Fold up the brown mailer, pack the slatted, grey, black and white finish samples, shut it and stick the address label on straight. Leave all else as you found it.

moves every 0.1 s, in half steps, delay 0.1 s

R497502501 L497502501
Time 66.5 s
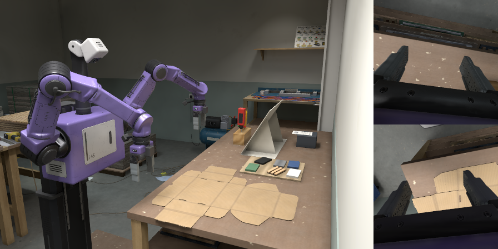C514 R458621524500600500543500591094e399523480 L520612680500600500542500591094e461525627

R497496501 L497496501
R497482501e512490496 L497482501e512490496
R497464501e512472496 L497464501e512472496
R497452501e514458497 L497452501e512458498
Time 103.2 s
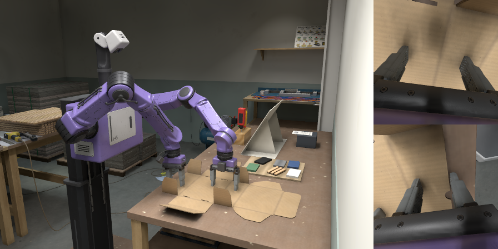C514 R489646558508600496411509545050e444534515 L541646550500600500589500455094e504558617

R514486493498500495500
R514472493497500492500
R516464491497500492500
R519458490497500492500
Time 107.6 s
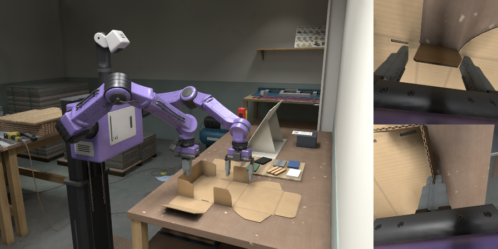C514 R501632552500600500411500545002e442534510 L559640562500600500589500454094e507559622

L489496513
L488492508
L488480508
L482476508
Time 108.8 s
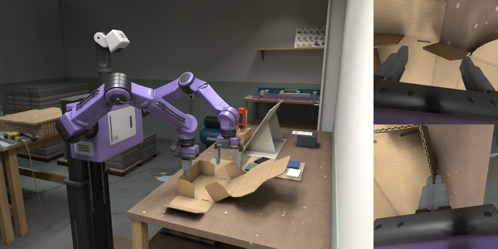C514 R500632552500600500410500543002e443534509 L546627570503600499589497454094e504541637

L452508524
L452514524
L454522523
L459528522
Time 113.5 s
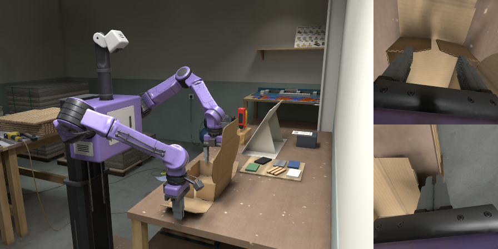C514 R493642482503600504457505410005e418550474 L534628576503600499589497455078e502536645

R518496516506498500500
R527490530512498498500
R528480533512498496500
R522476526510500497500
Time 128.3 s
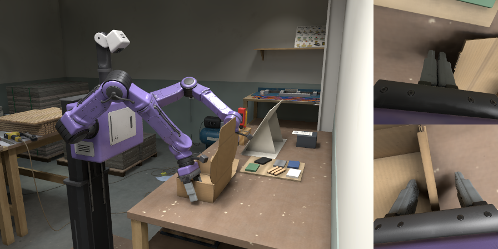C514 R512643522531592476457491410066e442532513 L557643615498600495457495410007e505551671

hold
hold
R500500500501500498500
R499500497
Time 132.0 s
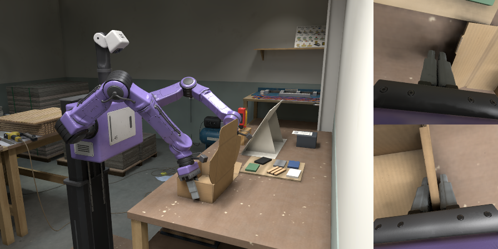C514 R511644522529592474455489411017e442532513 L557643615498600495457495410007e505552671

hold
R501528492487494499514
hold
hold
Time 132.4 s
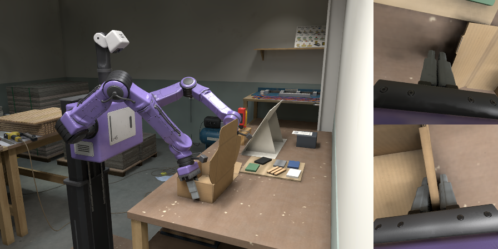C514 R511644522529592474456489411026e442532513 L557642615498600495457495410007e505552671

hold
R505524493
hold
R505524493491500490500
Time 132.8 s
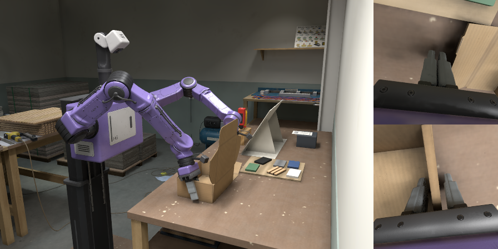C514 R510644522527592473458486410032e443533513 L557643615498600495457494410007e505552671

hold
hold
R504516495499504487500
R504506495504506484492
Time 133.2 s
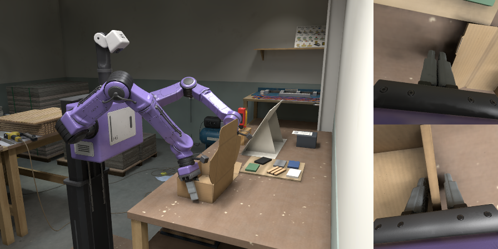C514 R510644522527593474456487411031e443533513 L557643615498600495457494410007e505552671

R507498498510506480500
R508490501515506478500
R507490503
hold
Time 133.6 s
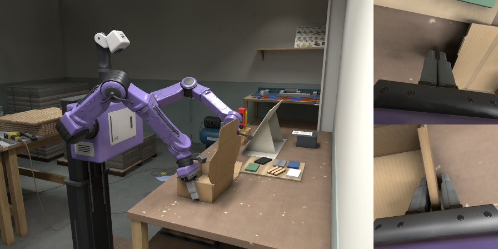C514 R511643522533592480453499412023e440531509 L557643615498600495457495410007e505552671

R504496501500500494500
R502498501
hold
hold
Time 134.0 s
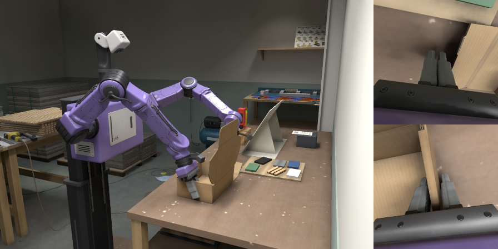C514 R511643522536591481453500412023e439531509 L557643615498600495457494410007e505552671

hold
R499512497500500500497 L513502488500506500500
R500520496 L526502478500510500500
R500522496 L526502478500510500500
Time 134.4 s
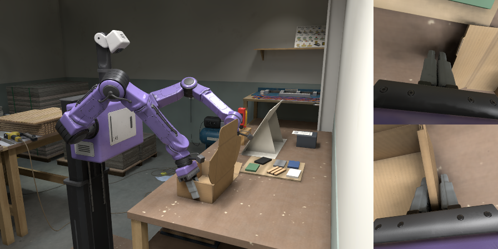C514 R511643522536591481453500412020e440531509 L559643614498600495454495411007e506552669

hold
hold
hold
hold
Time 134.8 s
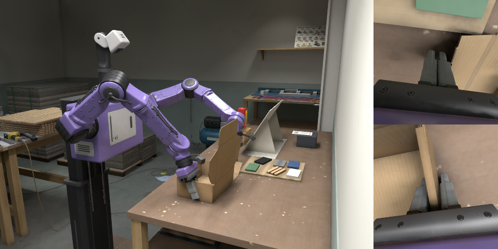C514 R511644522534592482453500412020e440532508 L561643612498600495452494412007e507553667

hold
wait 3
L499500497
hold
hold
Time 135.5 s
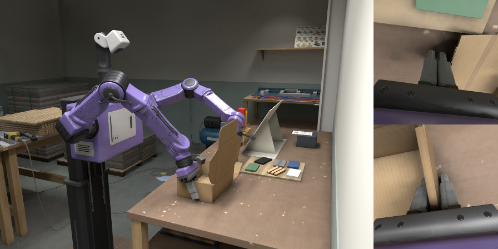C514 R511644522533593482453500412020e440532508 L561643612498600495452494412007e507553667

hold
L494496483497500503500
L485488466491500505500
L483476461491500507500
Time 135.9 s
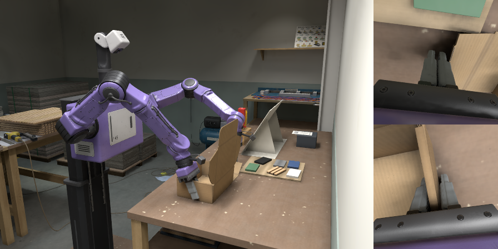C514 R511644522533593482453500412020e440532508 L560642611497600494452493412007e507553667

L485464466491500505500
L484460470491502505500
L486460471490502504500
L489458474483500504500e490490520
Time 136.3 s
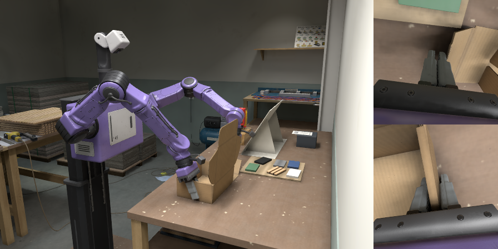C514 R511644522534593482453500412020e440532508 L557635605494599488453486413007e506551668

L491456479473498502513e485496539
L490456477465496501500
L487460473460494499525
L481464460455492499500
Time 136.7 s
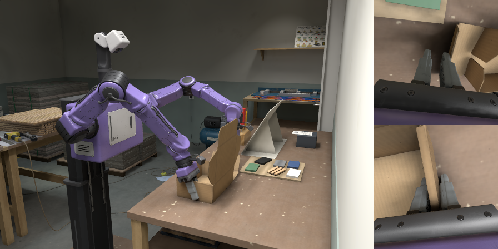C514 R510644522534593482453500412020e440532508 L555628602493596473454473416034e504550673

L476474447454492501525
L465482426454490501500
L455492411456490502500
L450502403459488501500
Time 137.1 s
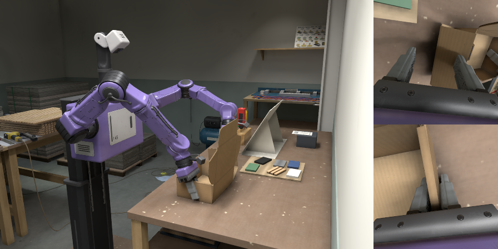C514 R511644523534593482453500412020e440532508 L549624591496583445459448425070e501557684

L449516405461488500500
L454532411468488498500
L458540421478488496500
L466534433496490488500
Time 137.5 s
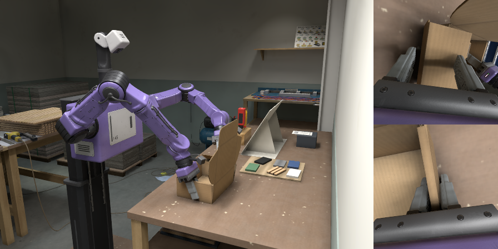C514 R511644522534593482453500412020e440532508 L541627576502571429464435434070e502561684

L474522447514492482500
L481514460526496478500e509406418
L487516473532498478500e501400406
L494522487538500481500e493406398
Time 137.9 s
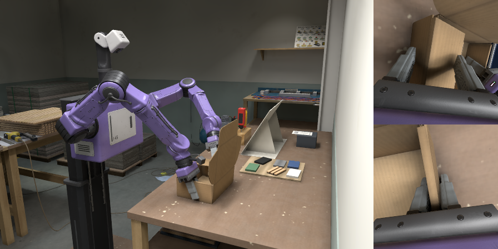C514 R511644522534592482453500412020e440532508 L536630568513577437459446426070e504548671

L501530496540500479493
L505534504542500480500
L508536507541500478493
L508538507540500479500
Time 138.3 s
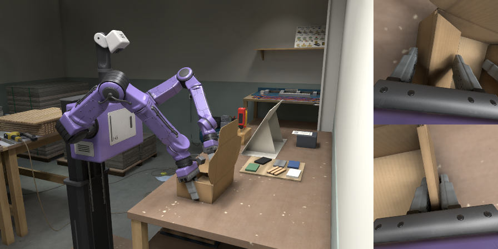C514 R510644522533593482453500412020e440532508 L536635568523587457454471416057e501535653

L510538508539500479493
L510534508535500482500
L509528510533500483493
L507518514521500489500
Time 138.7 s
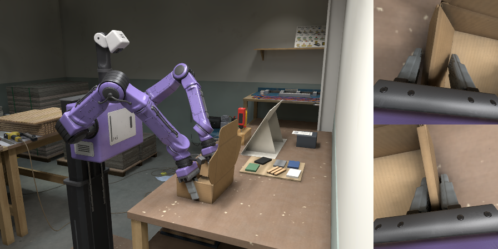C514 R510644522533593482453500412020e440532508 L537641570533591476452495412043e497531637

L508510518511500494493
hold
L507506514502500501493
hold
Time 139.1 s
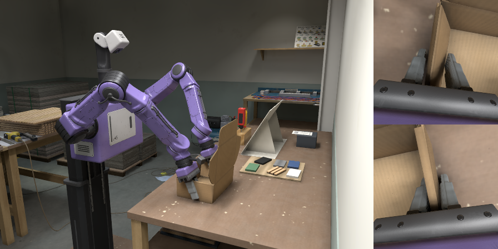C514 R510644522533592482452500412020e440532508 L537641571536591481452500412031e496530635

L509506506500500500493
R504514495
L506504502501500498493
hold
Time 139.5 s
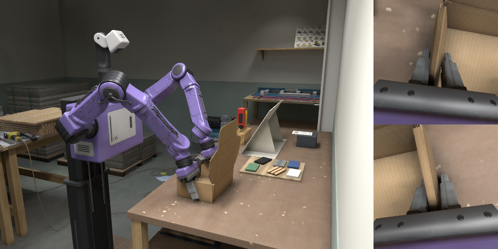C514 R510644522533593482452500412020e440532508 L538642572535592481453500412020e497530636

L503504499501502498493
hold
L501502496500502500493
hold
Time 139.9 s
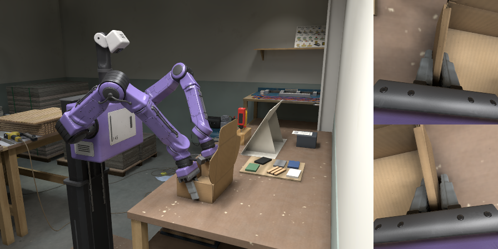C514 R511644522533593482452500412020e440532508 L538642573536591481453500412015e496530636

hold
hold
L500502494500502500495
hold
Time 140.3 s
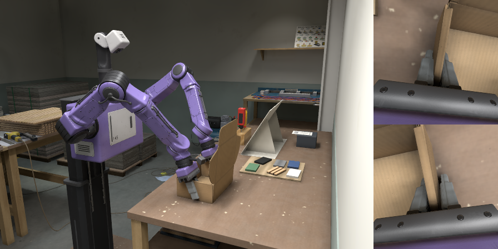C514 R511644522533593482453500412020e440532508 L538642573536591481453500412014e497530636

hold
L500502494500502500492
hold
hold
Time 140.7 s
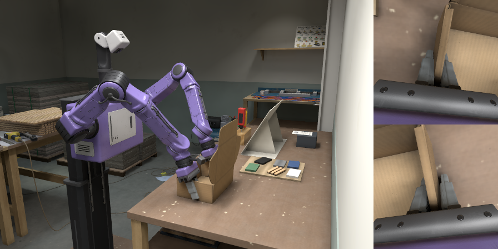C514 R511644522533593482453500412020e440532508 L539642573536591481453500412013e496530635

hold
hold
L496514494500502500509e499502487
R505516493 L494524493e502506479
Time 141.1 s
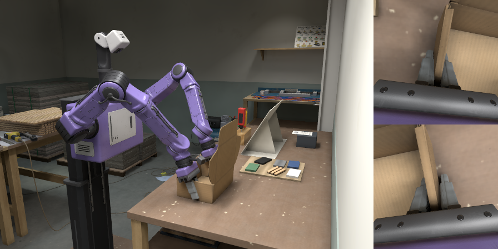C514 R511644522533593482453500412020e440532508 L539642573536591481453500412014e496530635

L496530494e503510477
L496534494499500502509e504512478
L497532492e503512482
L499526491497502497500
